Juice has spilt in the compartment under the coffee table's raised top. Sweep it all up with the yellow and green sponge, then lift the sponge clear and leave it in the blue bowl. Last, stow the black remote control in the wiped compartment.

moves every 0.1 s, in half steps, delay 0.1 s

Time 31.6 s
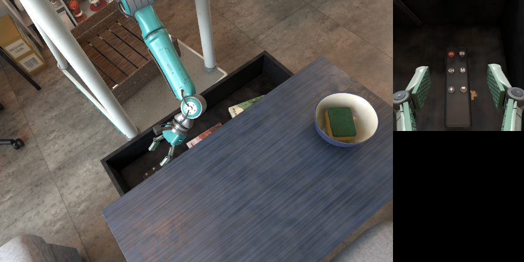C562 R435726349436558450439500579066

R518390522
R518396520
R515408519
R511434512
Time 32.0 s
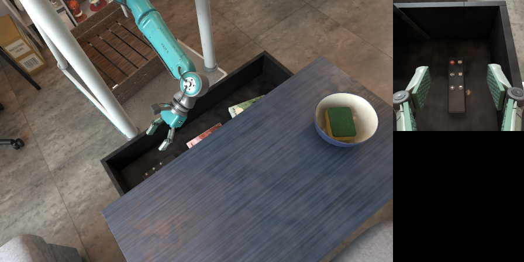C562 R439704354436558450439500579066

R505470505
R500492502
hold
hold
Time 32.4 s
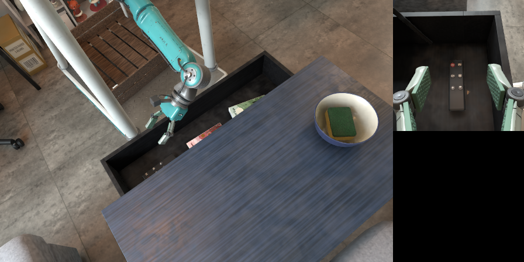C562 R440700355435558450439500579066

hold
hold
hold
hold
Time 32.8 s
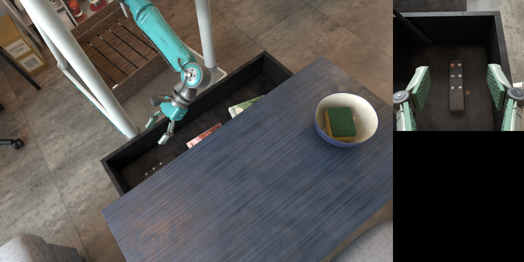C562 R440700355435558450439500579066

hold
hold
hold
hold
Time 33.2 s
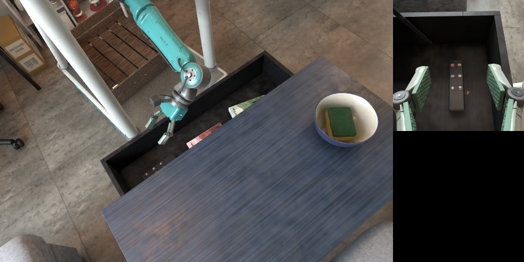C562 R440700355435558450439500579066

hold
hold
hold
hold
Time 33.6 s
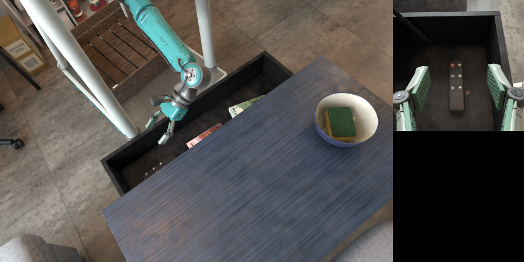C562 R440700355435558450439500579066

done
